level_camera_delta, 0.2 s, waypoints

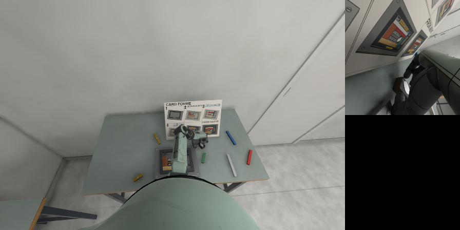R 216 926 485, 31 90 -30, 82 -10 57, 24, tips 22 26 129, 23 86 131, 8 53 90, -13 49 80. Base. Head 10 50. Camera 939, 0 77 64, 100 0 0

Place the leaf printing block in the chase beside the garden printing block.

R500500500500500500499t500502500i500498500m500500500r500500500 B500500500
